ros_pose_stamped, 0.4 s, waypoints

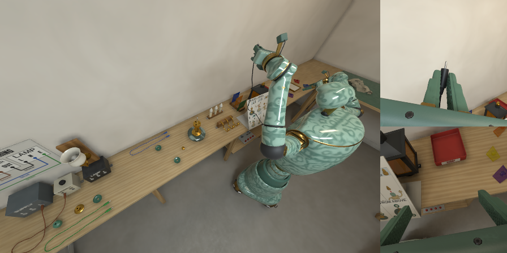R 337 -555 306, 64 1 -77, 1 -100 -1, 110. L 431 301 790, 88 -48 -1, -47 -85 -22, 12. Base. Camera 46 922 1048, 53 -34 -78, -55 -84 -1
right_pose: {position: {x: 0.3366, y: -0.5552, z: 0.3061}, orientation: {x: -0.941, y: -0.002, z: -0.338, w: 0.003}}
right_gripper: {position: 0.1100}
left_pose: {position: {x: 0.4306, y: 0.3009, z: 0.7903}, orientation: {x: 0.665, y: -0.253, z: 0.696, w: 0.099}}
left_gripper: {position: 0.0116}
base: {forward: 0.0000, left: 0.0000, turn_left: 0.000}

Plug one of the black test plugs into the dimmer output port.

right_pose: {position: {x: 0.3366, y: -0.5553, z: 0.3060}, orientation: {x: -0.941, y: -0.002, z: -0.338, w: 0.004}}
left_pose: {position: {x: 0.4291, y: 0.2909, z: 0.8275}, orientation: {x: 0.640, y: -0.270, z: 0.710, w: 0.114}}
left_gripper: {position: 0.0004}
base: {forward: -0.0001, left: -0.0002, turn_left: 0.000}
